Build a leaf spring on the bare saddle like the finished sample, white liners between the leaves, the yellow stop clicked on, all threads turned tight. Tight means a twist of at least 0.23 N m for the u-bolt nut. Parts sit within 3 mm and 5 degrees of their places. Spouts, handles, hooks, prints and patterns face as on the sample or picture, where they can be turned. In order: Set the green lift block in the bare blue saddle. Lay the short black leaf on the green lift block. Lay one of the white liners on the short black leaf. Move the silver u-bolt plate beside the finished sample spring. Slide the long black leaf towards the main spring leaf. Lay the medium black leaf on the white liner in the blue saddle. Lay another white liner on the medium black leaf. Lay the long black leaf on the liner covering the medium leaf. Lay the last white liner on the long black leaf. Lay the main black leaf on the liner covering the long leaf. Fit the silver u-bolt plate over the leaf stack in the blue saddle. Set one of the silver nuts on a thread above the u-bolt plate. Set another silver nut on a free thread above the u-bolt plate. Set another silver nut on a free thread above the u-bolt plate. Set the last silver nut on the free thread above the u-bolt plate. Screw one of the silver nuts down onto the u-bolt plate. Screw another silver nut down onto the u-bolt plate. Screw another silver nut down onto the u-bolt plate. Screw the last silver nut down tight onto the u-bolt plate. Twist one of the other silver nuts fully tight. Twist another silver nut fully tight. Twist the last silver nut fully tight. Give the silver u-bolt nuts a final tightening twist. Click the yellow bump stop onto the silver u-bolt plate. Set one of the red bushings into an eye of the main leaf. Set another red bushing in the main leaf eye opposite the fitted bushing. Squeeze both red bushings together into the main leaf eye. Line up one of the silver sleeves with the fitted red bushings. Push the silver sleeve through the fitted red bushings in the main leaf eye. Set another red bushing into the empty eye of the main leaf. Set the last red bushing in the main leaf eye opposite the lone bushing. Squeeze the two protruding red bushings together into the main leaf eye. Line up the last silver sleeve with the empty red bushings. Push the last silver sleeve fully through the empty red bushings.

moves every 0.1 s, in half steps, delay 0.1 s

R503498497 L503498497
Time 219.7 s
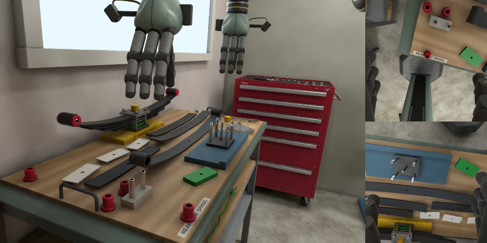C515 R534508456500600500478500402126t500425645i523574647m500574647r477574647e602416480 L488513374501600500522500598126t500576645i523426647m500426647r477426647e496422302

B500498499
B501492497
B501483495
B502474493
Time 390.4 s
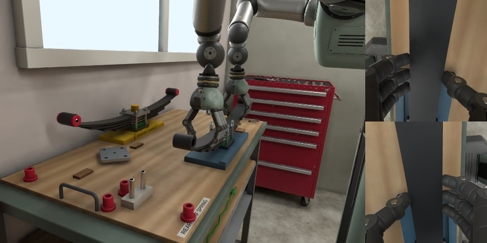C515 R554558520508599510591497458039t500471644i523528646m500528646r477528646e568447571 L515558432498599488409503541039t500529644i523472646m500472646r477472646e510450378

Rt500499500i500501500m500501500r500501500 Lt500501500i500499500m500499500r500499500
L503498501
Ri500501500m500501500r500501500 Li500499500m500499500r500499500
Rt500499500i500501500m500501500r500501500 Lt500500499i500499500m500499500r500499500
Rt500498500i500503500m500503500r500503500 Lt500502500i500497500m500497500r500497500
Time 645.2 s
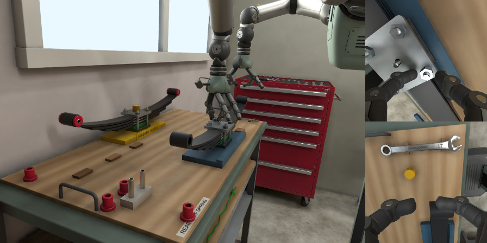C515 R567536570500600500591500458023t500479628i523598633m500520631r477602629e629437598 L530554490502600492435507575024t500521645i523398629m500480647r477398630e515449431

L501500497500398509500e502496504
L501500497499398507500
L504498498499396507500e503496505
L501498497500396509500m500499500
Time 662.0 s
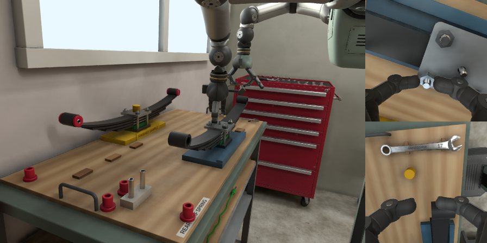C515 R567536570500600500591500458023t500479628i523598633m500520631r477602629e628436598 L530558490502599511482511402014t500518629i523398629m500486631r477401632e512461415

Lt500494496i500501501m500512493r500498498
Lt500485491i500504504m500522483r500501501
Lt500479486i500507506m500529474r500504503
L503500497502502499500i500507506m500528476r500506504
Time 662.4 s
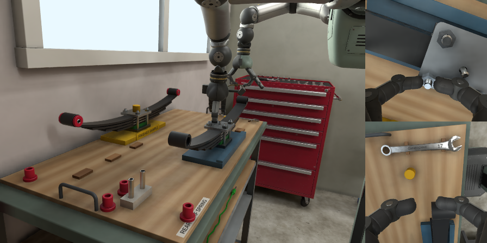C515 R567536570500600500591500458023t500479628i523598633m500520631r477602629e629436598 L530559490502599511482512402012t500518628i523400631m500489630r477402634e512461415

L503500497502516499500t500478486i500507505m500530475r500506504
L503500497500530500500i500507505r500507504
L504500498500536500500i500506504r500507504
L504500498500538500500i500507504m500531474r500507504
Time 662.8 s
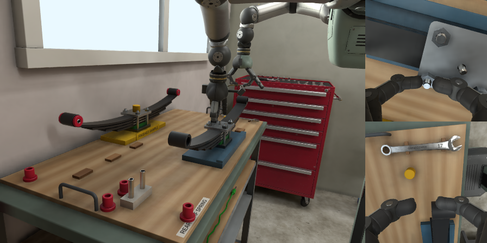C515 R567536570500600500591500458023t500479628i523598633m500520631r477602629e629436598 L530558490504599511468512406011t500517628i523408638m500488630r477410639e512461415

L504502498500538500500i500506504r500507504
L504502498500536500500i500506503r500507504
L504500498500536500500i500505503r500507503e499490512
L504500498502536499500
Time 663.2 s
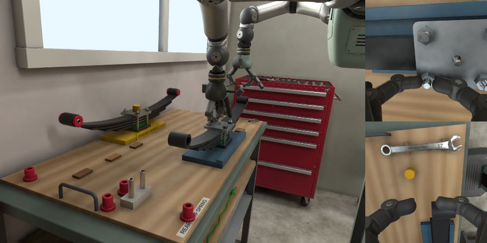C515 R567536570500600500591500458023t500479628i523598633m500520631r477602629e629437598 L530558490507599509443512418011t500517628i523416642m500488630r477418643e512459417

L502500499502522499500i500503501r500503501
hold
L502502499500502500500
Li500503501
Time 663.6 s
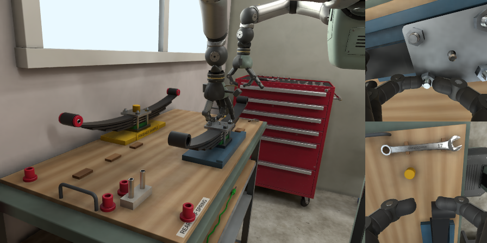C515 R567536570500600500591500458023t500479628i523598633m500520631r477602629e629437598 L531558490508599509433512427011t500517628i523420644m500488630r477422645e512458417

L502500499500504500500
L502502499500516500500
L504502498500528500500
L504500498500536500500
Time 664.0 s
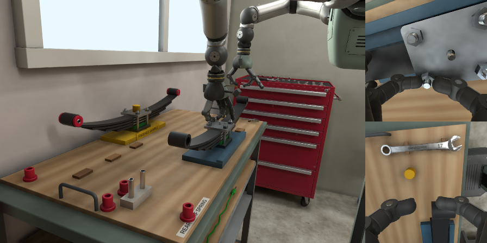C515 R567536570500600500591500458023t500479628i523598633m500520631r477602629e629437598 L531558490509599508427512432011t500517628i523422645m500488630r477422645e512458418

L504500498499538498500
L502500499500538500500
L504500498502538499500e501486513
L501500497502538499500
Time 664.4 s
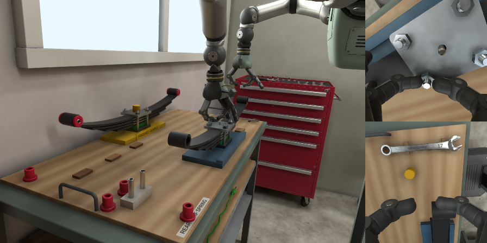C515 R567536570500600500591500458023t500479628i523598633m500520631r477602629e629436598 L531558490510599505411512455011t500517628i523422645m500488630r477422645e513455420

L501500497500534500500
L502500499500520500500
L502500499500508500500
hold
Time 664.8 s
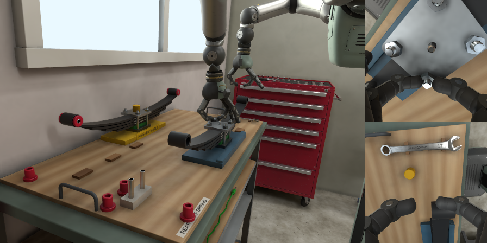C515 R567536570500600500591500458023t500479628i523598633m500520631r477602629e628436598 L531558490512599503404512473011t500517628i523422645m500488631r477422645e513454422

hold
L502500499500516500500
L501500497500532500500
L501500497500538500500
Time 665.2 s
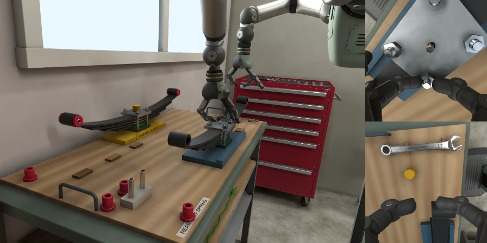C515 R567536570500600500591500458023t500479628i523598633m500520631r477602629e628436598 L531558490512599502403512481011t500517628i523422645m500488631r477422645e513453423

L501500497500538500500
L501500497499536498500
L501500497499536498500
L501500497500538500500
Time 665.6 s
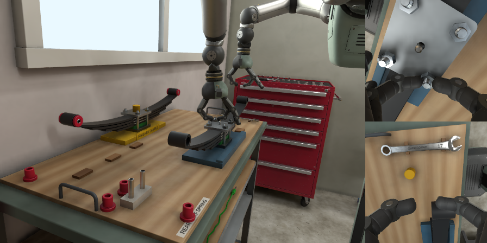C515 R567536570500600500591500458023t500479628i523598633m500520631r477602629e628436598 L531558490512599499401512508011t500517628i523422645m500488631r477422645e514451426

L501500497500536500500
L501500497500522500500
L501500497500508500500
hold
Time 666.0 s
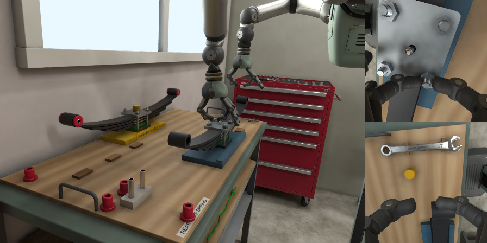C515 R567536570500600500591500458023t500479628i523598633m500520631r477602629e628436598 L531559490512599496405512527011t500516628i523422645m500488631r477422645e514450428

hold
L501500497500514500500
L501500497500528500500
L501500497500534500500e507488519
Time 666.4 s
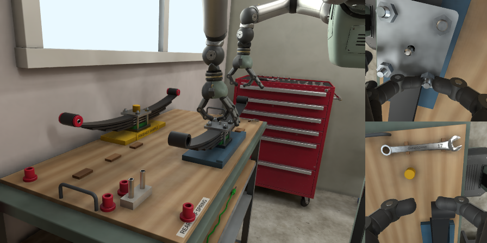C515 R567536570500600500591500458023t500479628i523598633m500520631r477602629e628436598 L531559490511599496407512534011t500516628i523422645m500488631r477422645e515449429

L501500497500530500500
L501500497500520500500
hold
hold
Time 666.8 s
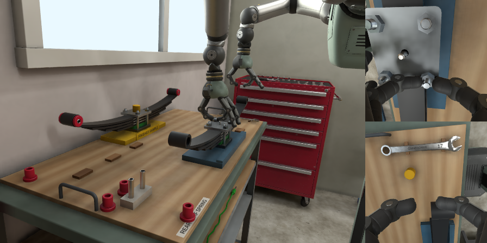C515 R567536570500600500591500458023t500479628i523598633m500520631r477602629e629436598 L531559489510599494415512551011t500516628i523422645m500488631r477422645e515448431

Lt500484490m500526481
Lt500494497m500510495
Lt500501500m500501500
Lm500499500
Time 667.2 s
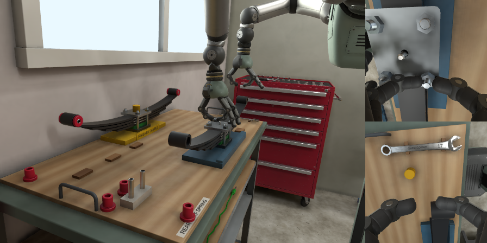C515 R567536570500600500591500458023t500479628i523598633m500520631r477602629e629436598 L531559489510599494415512551012t500517629i523422645m500488631r477422645e515448431

Lt500501500
Lt500501500m500499500
Lt500503500i500498499m500497500r500498499
Lt500507500i500491495m500492500r500491496
Lt500507500i500486492m500491499r500487493
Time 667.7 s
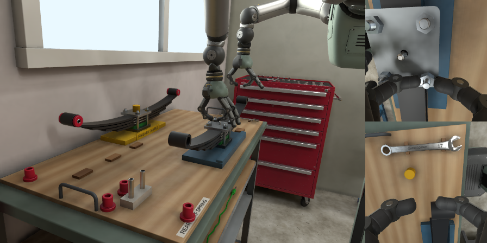C515 R567536570500600500591500458023t500479628i523598633m500520631r477602629e629437598 L531559489510599494415512551019t500520628i523420644m500484631r477420644e515448431

Lt500504500i500486492m500495499r500483490
Lt500502501i500485490m500499500r500485490
Lt500500501i500488492
L501498497500494500500t500498500r500493495
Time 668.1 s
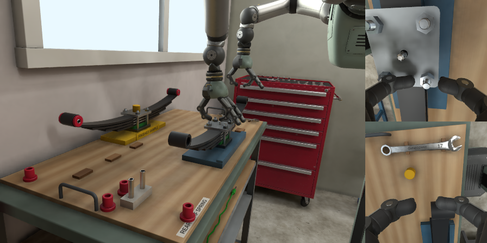C515 R567536570500600500591500458023t500479628i523598633m500520631r477602629e629436598 L531559489510599494415512551028t500524629i523402633m500479631r477402633e515448431

L501498497500468500500t500498500i500496497
L502500499500442500500r500498498
L504500498503430501500i500499499r500499499
L501498497501426502500r500497498e490518469
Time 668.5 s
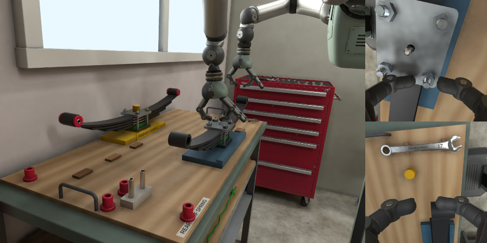C515 R567536570500600500591500458023t500479628i523598633m500520631r477602629e629436598 L531559490512599498402512517026t500522628i523398629m500479631r477400631e514451427

L501498497500426500500t500500501
L502500499502428499500r500498498
L501500497502428499500i500498498
L503500497500432500500e495514480
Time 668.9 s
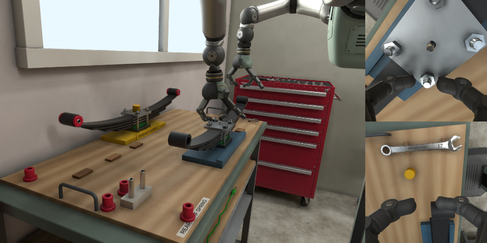C515 R567536570500600500591500458023t500479628i523598633m500520631r477602629e629436598 L531558490511599505408512462025t500522629i523399631m500479631r477397629e513456420

L503502497500458500500
L501502497500486500500
hold
hold
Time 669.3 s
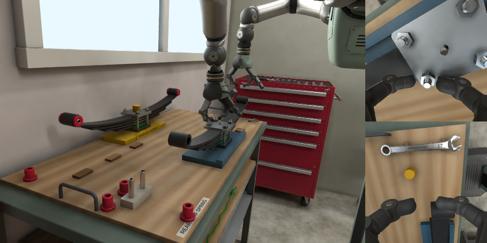C515 R567536570500600500591500458023t500479628i523598633m500520631r477602629e629437598 L531558490510599506417512445025t500521628i523399631m500479631r477397629e512456419

L503500497500488500500t500501501
L503500497500474500500
L503502497502460499500
L501502497502446499500
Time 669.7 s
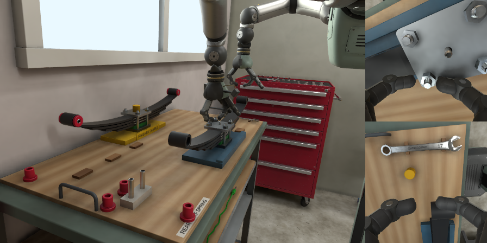C515 R567536570500600500591500458023t500479628i523598633m500520631r477602629e629437598 L531558490509599508429512430025t500521629i523399631m500479631r477397629e512458418

L502502495500436500500t500502501
L503502497500434500500
L501502497502438499500e499508494
L501502497503448501500t500502502
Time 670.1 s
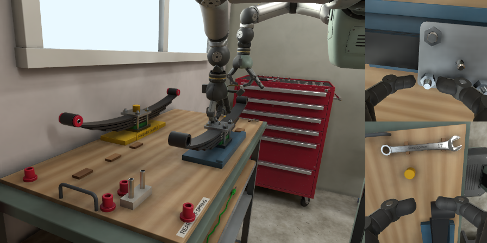C515 R567536570500600500591500458023t500479628i523598633m500520631r477602629e629437598 L530558490504599511470512405025t500522628i523399631m500479631r477397629e512461415

L503502497500464500500
L504502498500480500500t500500502i500498498m500502500
L504502498500492500500t500496501m500505500
L504502498502498499500m500505500
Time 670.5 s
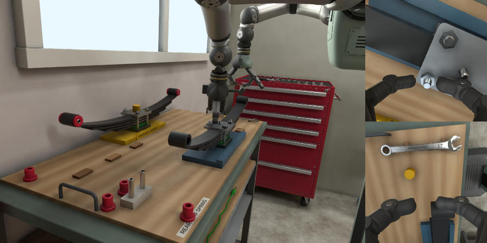C515 R567536570500600500591500458023t500479628i523598633m500520631r477602629e629437598 L530558490501599512488512401022t500521629i523400631m500481631r477397629e512462415

Lm500505500
Lt500497501m500505500
Lt500502501m500505500
Lt500503500m500505500
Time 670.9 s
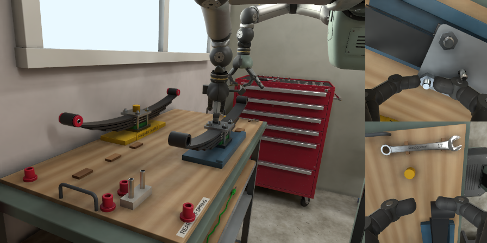C515 R567536570500600500591500458023t500479628i523598633m500520631r477602629e629437598 L530558490502599512489512401014t500518629i523400631m500486631r477397629e512462415

Lt500494496i500499499m500512492r500503503
Lt500485491i500502501m500522483r500506505
Lt500479486i500505504m500529474r500506505
L503500497500504500500i500506505m500529476r500506505
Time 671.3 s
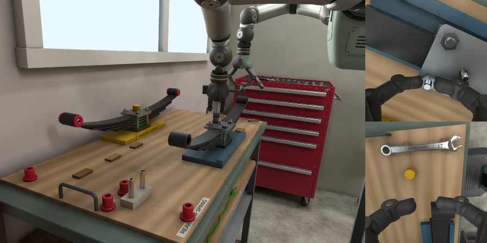C515 R567536570500600500591500458023t500479628i523598633m500520631r477602629e629437598 L530559490502599512489512401012t500518628i523404635m500488630r477402633e512462415

L503500497500518500500t500478486i500505503m500531475r500506505
L502500499500532500500t500478486i500503502r500506505
L502502499500536500500i500502502m500531474r500507505
L502502499500538500500t500478485i500506503
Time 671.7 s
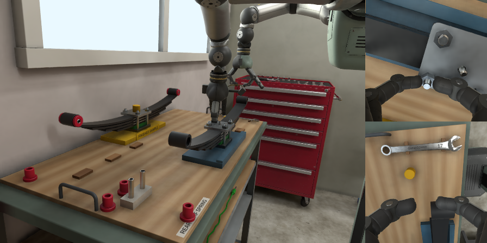C515 R567536570500600500591500458023t500479628i523598633m500520631r477602629e629437598 L530558490504599511472512405012t500517628i523409639m500488631r477408638e512461415

L502502499500540500500i500504502
L502502499500540500500i500501500r500502501
L502502499502540499500
L502502499502538499500r500503501
